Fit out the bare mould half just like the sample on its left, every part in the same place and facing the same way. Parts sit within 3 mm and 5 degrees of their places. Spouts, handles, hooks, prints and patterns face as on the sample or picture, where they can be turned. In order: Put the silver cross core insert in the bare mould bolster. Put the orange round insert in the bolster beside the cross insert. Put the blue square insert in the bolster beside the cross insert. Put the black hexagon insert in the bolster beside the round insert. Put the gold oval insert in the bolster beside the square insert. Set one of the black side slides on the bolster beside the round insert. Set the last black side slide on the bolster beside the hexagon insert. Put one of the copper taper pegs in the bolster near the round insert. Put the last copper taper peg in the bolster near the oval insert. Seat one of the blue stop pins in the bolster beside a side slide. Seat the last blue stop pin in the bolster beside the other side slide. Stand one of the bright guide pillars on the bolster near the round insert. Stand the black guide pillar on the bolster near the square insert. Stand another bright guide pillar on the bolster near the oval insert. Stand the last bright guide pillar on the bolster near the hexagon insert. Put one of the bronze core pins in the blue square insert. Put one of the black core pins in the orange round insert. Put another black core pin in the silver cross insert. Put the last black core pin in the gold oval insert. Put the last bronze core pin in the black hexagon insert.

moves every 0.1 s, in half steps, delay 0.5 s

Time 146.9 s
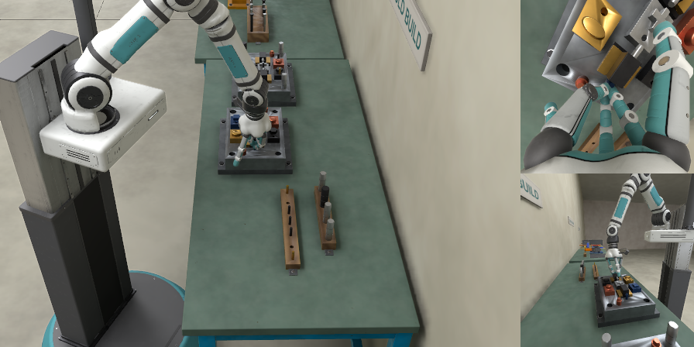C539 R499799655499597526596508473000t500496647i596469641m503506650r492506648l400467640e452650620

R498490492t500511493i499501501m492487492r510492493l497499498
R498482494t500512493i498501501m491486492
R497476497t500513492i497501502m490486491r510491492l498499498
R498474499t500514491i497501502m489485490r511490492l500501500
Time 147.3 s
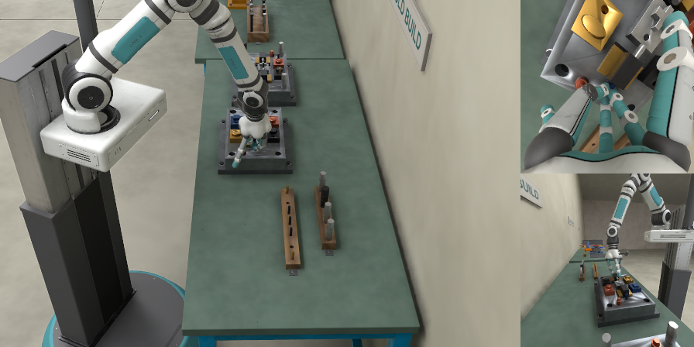C539 R499799655499597526596508473000t500496647i602467638m503506650r492505647l397466638e452650620

R498480499m489484490l501501501
Rt500515490i498501501m488484489r511489491l504501503
Ri498501501m488483489l503501502
Ri498500501r512489490l501500501
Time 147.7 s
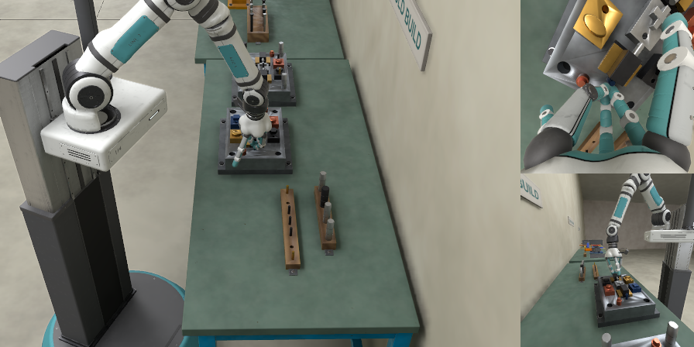C539 R499796654499597526596508473000t500496646i600468639m504506651r493505647l395466636e451648619

Rt500512492i494502503m489486491r510491492l504501503
Rt500506496i493502504m494492495r506496496l507502504
Rt500502498m496495497r504499498l502501502
R496496501i502499499m496496497l498499498
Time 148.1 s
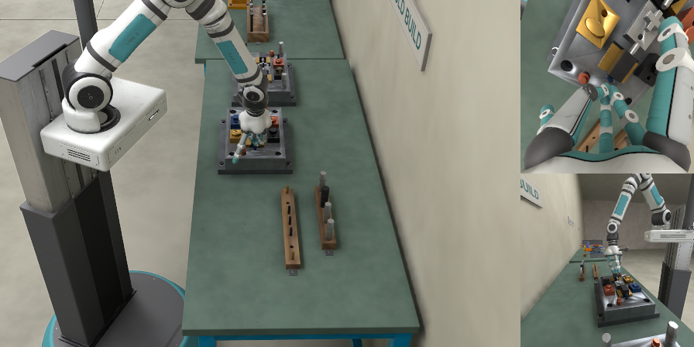C539 R499794654499597526596508473000t500496646i597469641m504506650r493505647l399467639e449647618

R494490502i506498497l497499498
R491484505t500503498i508497496l497499498
R488486510i506498496l499500499
R489492512i504499497m496497498l498499498
R492502509i503499498
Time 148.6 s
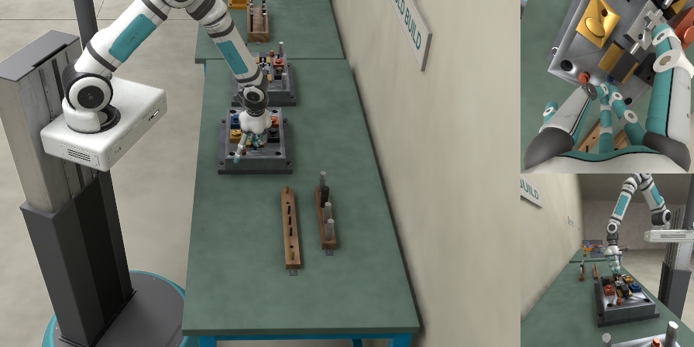C539 R499794654499597526596508473000t500494647i591471644m504505650r492505647l402468641e449647618

R497506503l499500499
R498510499t500503498
R498510499m496498498r504499498
R495508497
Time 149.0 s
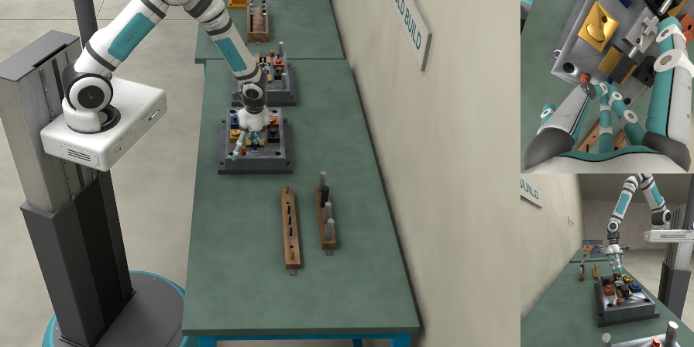C539 R498792656499597526596508473000t500494647i598468640m504505650r492505647l400467639e447645619

Rt500503497
hold
Rt500503498m496500499
Rt500503498
